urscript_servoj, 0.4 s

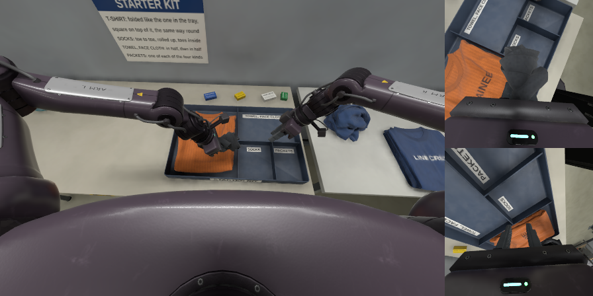R joints 95 66 -111 109 -56 17 73, 438 -210 192, -2 45 -89, -87 44 24, 31. L joints 96 38 -114 123 -42 -11 -85, 390 -1 190, 14 -45 -88, -96 -29 0, 18. Torso joints 844. Base. Head 0 63. Camera 120 0 714, 45 0 -89, 0 -100 0
servoj([1.6611, 1.1598, -1.9329, 1.8994, -0.9853, 0.3048, 1.2815]) # right
rq_move(184) # right
servoj([1.6681, 0.6583, -1.9917, 2.1409, -0.7272, -0.1972, -1.4828]) # left
rq_move(213) # left
set_torso([0.844])
set_base([0.000, 0.000, 0.0000])
set_head([-0.0010, 1.0998])

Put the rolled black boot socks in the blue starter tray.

servoj([1.6636, 1.1898, -1.9386, 1.9107, -0.9859, 0.3074, 1.2317]) # right
servoj([1.6595, 0.6125, -1.9865, 2.1342, -0.7262, -0.2292, -1.4850]) # left
rq_move(228) # left
set_base([0.000, 0.000, 0.0001])
set_head([0.0007, 1.0994])
